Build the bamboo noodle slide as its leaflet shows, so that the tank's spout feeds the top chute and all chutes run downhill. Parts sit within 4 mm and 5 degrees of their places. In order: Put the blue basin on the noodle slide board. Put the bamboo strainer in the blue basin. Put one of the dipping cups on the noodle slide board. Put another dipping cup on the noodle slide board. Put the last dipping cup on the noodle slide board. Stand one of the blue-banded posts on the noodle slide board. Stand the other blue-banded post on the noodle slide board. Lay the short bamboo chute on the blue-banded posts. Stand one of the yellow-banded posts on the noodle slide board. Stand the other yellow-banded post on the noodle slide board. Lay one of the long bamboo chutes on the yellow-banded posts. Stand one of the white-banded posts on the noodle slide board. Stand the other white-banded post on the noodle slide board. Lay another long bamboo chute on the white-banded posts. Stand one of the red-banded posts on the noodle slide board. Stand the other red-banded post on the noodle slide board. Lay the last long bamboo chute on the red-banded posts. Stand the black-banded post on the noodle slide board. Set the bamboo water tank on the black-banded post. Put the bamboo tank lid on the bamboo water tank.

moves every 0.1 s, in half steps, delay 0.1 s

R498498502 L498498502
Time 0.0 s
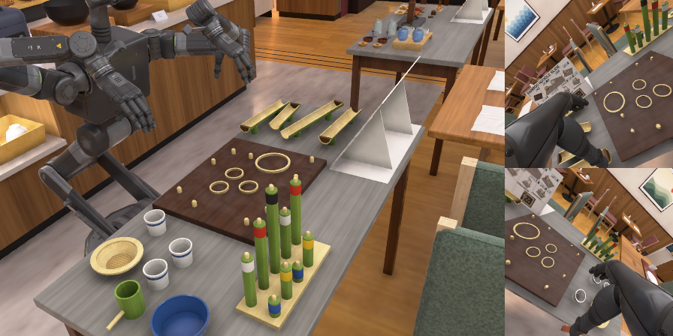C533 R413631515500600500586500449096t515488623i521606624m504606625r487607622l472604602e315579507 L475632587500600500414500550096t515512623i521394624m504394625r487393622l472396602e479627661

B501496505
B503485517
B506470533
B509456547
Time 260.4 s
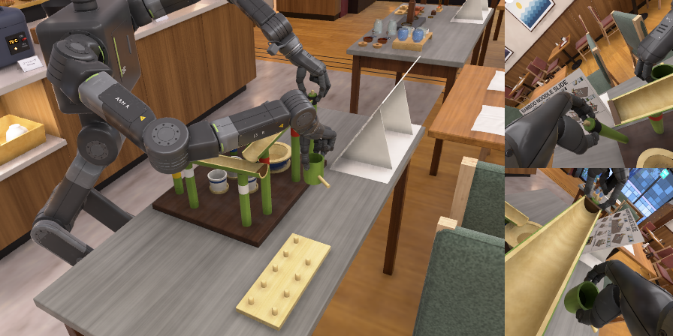C533 R532661502500600500560500580049t514512625i524575625m506576626r490543556l478542551e447617453 L537639556503600500406503535025t515474624i525433625m506434625r490457556l478458551e467564624

Lr500500504l501503503
Li499499500r500501503l500501504
R501486504500502500500 L498488502t500505500i499495500m501495500r500502506l500501503
R506466509500508500500 L498466502i500495500m501495500r500502505l501501505
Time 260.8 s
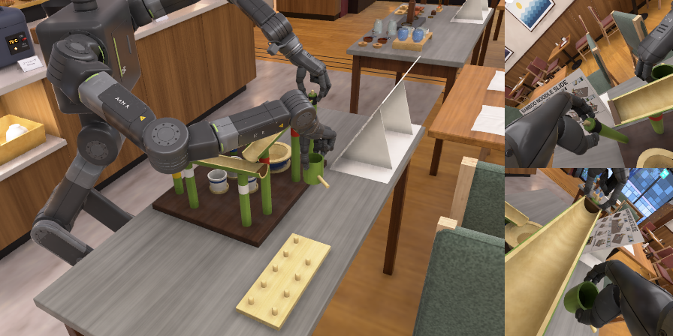C533 R532661502500600500560500580049t515512625i524575625m506576626r490543556l478542551e447617453 L537639556503600500406503535029t515475624i524431625m506431625r490459561l478460555e467563624

R514438520500520498500 L491440508i500496500r500501505
R522412533498532498500 L473420519500498500500m500498500r500500502l501500504
R528392546498540498500 L448424537500496502500r500500502
R529382560498544498500 L423450562500494502500r500500501
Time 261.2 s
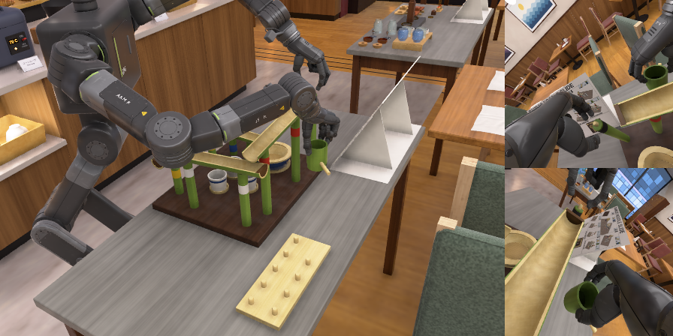C533 R536647507500600500574500567049t515512625i525575625m506576626r490543556l478542551e451611455 L533626559503600500406503533036t515479624i524427625m506427625r490460565l479461559e463556630

R526384571498546498500 L406486581500494502500
R524384581498548498500 L400508592500492502500e448474596
R520392590498550498500 L401520594501494504500e445484593
R513402599498550498500 L405526596501494504500e448514598
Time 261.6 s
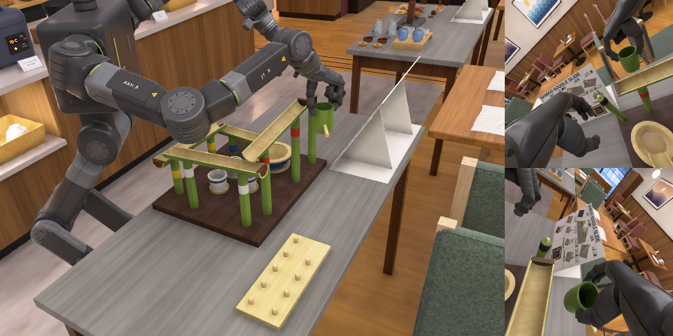C533 R541625521501600498591500542049t515512625i525575625m506576626r490543556l478542551e460601465 L515626575502600500404502529037t515479624i524427625m506427625r490460566l479461560e454550648

R505418609500548500500 L412528590501494504500e448534600
R496434618500548500500 L423526580
R486458620498546498500e529458609 L436524566501496504500
R480480609498540498500e519468600 L454518549e465532555
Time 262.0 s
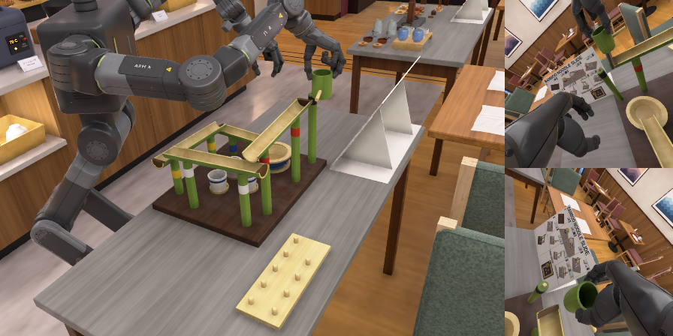C533 R541613543500600498599500511049t515512625i525575625m506576626r490543556l478542551e468591485 L501631591501600500403501526037t515479624i524427625m506427625r490460566l479461560e444556665

R478502585498532498500e510482583 L469512530e478534536
R482520558500522500500 L484506513e490526522
R487522533500514500500
R492514512
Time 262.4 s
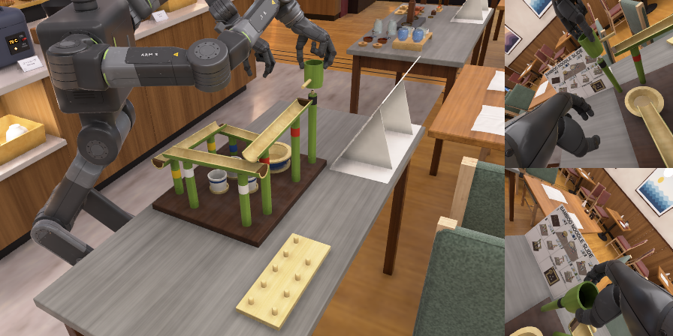C533 R538615556500600497600500494049t515512625i525575625m506576626r490543556l478542551e469590497 L497633595500600500403500526037t515479624i524427625m506427625r490460566l479461560e441561670

R494502503500502500500
R496498499
hold
hold
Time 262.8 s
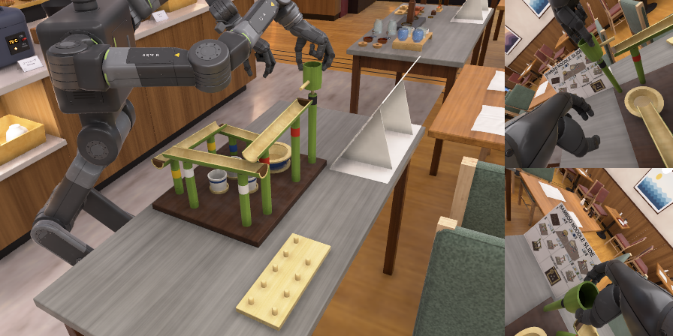C533 R538616557500600497600500493049t515512625i525575625m506576626r490543556l478542551e469590498 L497633595500600500403500526037t515479624i524427625m506427625r490460566l479461560e441560670

hold
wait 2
Rt500513499i499495500m501493498
R497498494 L497498496
L497498494
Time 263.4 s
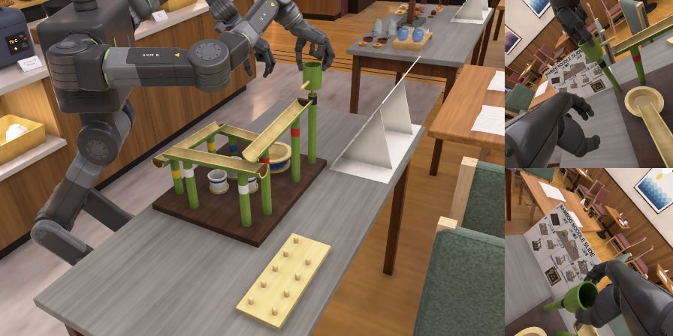C533 R538616557500600497600500494049t515512625i524575626m506576626r490543556l478542551e469590497 L497633595500600500403500526037t515479624i524427625m506427625r490460566l479461560e441560670

hold
hold
hold
hold
R499496496504500499500
